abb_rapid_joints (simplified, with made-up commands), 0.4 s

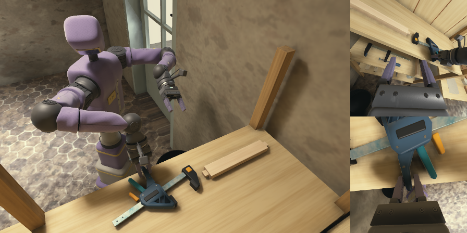R joints -26 123 22 115 -93 68 90, 358 -313 1171, 29 -30 -91, -71 -70 0, 22. L joints 88 33 -77 120 44 -49 -106, 396 -70 1259, 61 -71 -36, -61 -71 36, 54. Torso joints 507. Camera 555 -675 1809, -19 70 -69, 96 28 3
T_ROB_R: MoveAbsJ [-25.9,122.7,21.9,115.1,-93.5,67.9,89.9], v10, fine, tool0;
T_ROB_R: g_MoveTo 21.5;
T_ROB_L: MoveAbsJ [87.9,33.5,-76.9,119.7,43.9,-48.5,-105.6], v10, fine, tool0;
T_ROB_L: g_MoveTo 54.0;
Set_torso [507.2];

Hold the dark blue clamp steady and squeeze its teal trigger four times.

T_ROB_R: MoveAbsJ [-25.8,123.8,24.6,121.9,-93.9,64.4,84.3], v150, fine, tool0;
T_ROB_R: g_MoveTo 0.0;
T_ROB_L: MoveAbsJ [96.7,18.0,-81.6,104.3,50.5,-64.2,-105.9], v200, fine, tool0;
